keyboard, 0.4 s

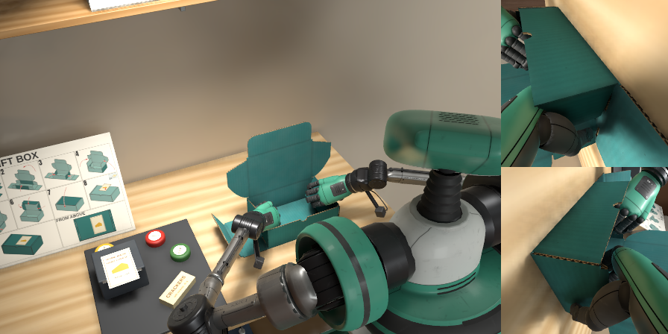R 174 1011 1135, -26 70 67, -91 5 -40, 30, tips 15 24 124, 21 70 126, 4 69 126, -13 70 121, -28 72 109. L -17 1032 1063, -36 63 68, -91 -9 -41, 0, tips 12 -38 123, 21 -52 125, 5 -50 124, -12 -49 120, -28 -50 109. Base. Camera 1912, -2 61 79, 100 4 0

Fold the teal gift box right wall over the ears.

R> d2 f1 w2 j1 x7 thumb 1 4 0 middle 0 -5 0 ring 0 -5 0 little 0 -5 0 L> d1 r3 w1 thumb 1 -4 -3 index 0 2 -1
